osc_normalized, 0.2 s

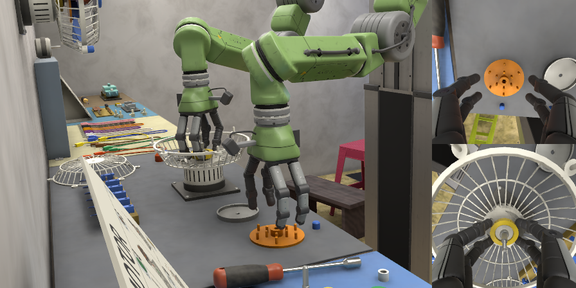R 457 -1 90, -1 2 -100, 77 64 1, 38, tips 19 -27 146, 18 27 146, -18 27 146, -18 -27 146. L 424 323 52, 0 0 -100, 8 -100 0, 83, tips 19 50 147, 18 -49 147, -18 -49 147, -18 49 146. Base. Camera 753 1069 355, -29 -93 -22, -95 31 -7

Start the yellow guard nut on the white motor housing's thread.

[-0.001, -0.005, -0.002, -0.002, 0.003, 0.684, 0.25, 0.000, -0.012, 0.000, 0.000, 0.005, 0.000, 0.000, 0.011, 0.000, 0.000, -0.003, 0.000, 0.000, 0.000, 0.000, 0.000, 0.000, 0.000, -0.33, 0.000, 0.000, 0.000, 0.000, 0.000, 0.000, 0.000, 0.000, 0.000, 0.000, 0.000, 0.000, 0.000, 0.000, 0.000]
